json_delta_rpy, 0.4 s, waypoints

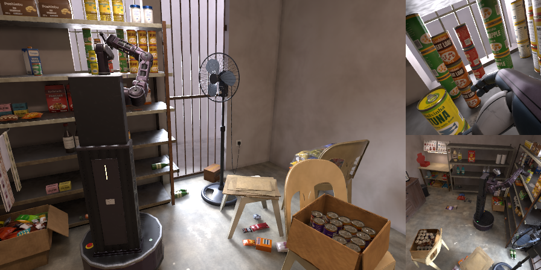R 524 133 1405, 29 84 -46, 95 -32 0, 71, tips 13 -3 105, 20 81 105, 6 81 106, -9 34 55, -18 33 50. Base. Camera -1361 -369 1348, 95 -12 -30, -13 -99 -1

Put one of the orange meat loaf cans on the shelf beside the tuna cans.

{"arm": {"position": {"x": -70.2, "y": -74.9, "z": 10.1}, "rotation": {"roll": -0.2, "pitch": 0.2, "yaw": 0.1}, "grip": 0.90, "thumb": {"thumb_x": 0.1, "thumb_y": -0.3, "thumb_z": 0.0}, "index": {"index_x": 0.0, "index_y": 0.4, "index_z": 0.0}, "middle": {"middle_x": 0.0, "middle_y": 0.5, "middle_z": 0.0}, "ring": {"ring_x": 0.0, "ring_y": 0.1, "ring_z": -0.3}, "little": {"little_x": 0.2, "little_y": 0.0, "little_z": 0.0}}}
